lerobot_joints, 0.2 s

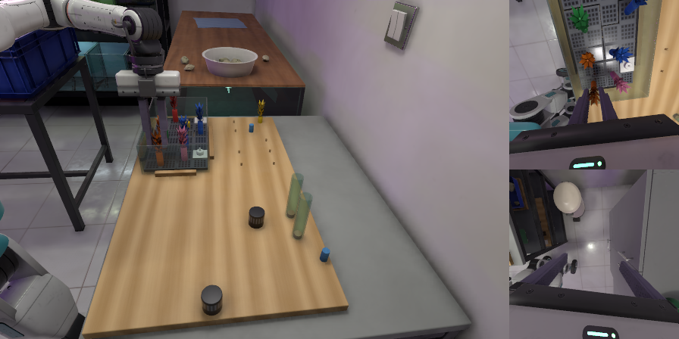R joints -32 126 30 88 120 -85 16, 460 -420 232, 0 0 -100, 0 -100 0, 128. L joints 97 104 -96 130 -85 86 -52, 279 397 97, 3 -14 -99, 98 21 0, 22. Torso joints 352. Base. Camera 542 -206 486, -3 81 -59, 100 8 6
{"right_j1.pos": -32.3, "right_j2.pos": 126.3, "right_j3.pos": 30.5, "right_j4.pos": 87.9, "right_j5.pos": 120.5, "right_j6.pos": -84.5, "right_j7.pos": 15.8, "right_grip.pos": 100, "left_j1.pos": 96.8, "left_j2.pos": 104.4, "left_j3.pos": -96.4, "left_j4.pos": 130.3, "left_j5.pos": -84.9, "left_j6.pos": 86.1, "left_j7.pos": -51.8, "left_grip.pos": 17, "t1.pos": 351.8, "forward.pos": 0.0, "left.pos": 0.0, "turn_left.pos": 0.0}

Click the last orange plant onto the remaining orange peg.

{"right_j1.pos": -32.2, "right_j2.pos": 126.3, "right_j3.pos": 30.5, "right_j4.pos": 87.8, "right_j5.pos": 120.5, "right_j6.pos": -84.6, "right_j7.pos": 15.8, "right_grip.pos": 100, "left_j1.pos": 96.7, "left_j2.pos": 104.1, "left_j3.pos": -96.2, "left_j4.pos": 130.2, "left_j5.pos": -84.8, "left_j6.pos": 86.5, "left_j7.pos": -51.6, "left_grip.pos": 26, "t1.pos": 351.7, "forward.pos": 0.1, "left.pos": 0.0, "turn_left.pos": 0.0}
